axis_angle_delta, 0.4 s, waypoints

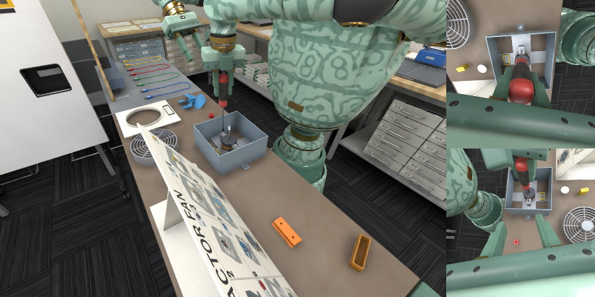R 356 -275 278, -4 64 -76, 100 5 -1, 50. L 375 -130 211, 1 -1 -100, -88 48 -1, 29. Base. Camera 759 293 491, -50 -55 -67, -74 68 -1

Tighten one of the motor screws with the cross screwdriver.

right position: 0.0 0.0 0.0
left position: -0.4 0.1 0.0; rotation: 0.00 0.01 1.00 54.5; gripper: 1.9
base: 0.0 0.0 0.0
